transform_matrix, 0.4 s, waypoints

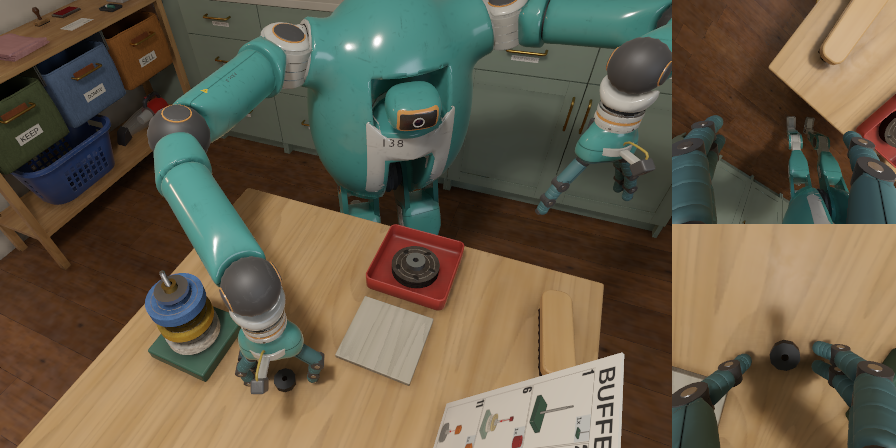R 566 -355 27, 0 1 -100, -25 -97 -1, 66, tips 0 -45 146, 12 39 147, -12 39 147. L 445 198 150, 0 0 -100, 0 -100 0, 126, tips 0 75 145, 12 -74 147, -12 -74 147. Base. Camera 919 -295 690, -70 10 -71, 21 97 -8
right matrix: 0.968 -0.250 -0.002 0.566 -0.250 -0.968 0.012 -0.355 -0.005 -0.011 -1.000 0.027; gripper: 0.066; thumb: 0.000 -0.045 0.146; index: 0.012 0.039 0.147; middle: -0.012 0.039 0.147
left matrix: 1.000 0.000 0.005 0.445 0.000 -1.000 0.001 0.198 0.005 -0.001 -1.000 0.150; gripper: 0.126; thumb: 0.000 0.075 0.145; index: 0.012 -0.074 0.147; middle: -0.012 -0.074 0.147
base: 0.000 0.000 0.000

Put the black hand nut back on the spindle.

right matrix: 0.976 -0.216 -0.003 0.566 -0.215 -0.976 0.012 -0.355 -0.005 -0.011 -1.000 0.019; gripper: 0.056; thumb: 0.000 -0.039 0.146; index: 0.012 0.031 0.146; middle: -0.012 0.032 0.146
left matrix: 1.000 0.000 0.006 0.444 0.000 -1.000 -0.004 0.199 0.006 0.004 -1.000 0.151
